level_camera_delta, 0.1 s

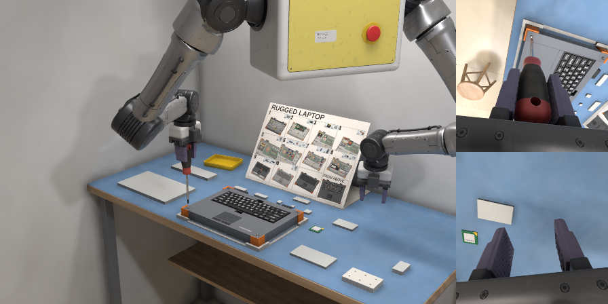R 426 710 1547, 6 98 17, 94 0 -33, 52. L -138 615 1655, -1 100 0, 59 0 81, 31. Base. Camera 829, 0 34 94, 100 1 0

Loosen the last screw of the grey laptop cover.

R500500500 L500500500500560500469 B500500500
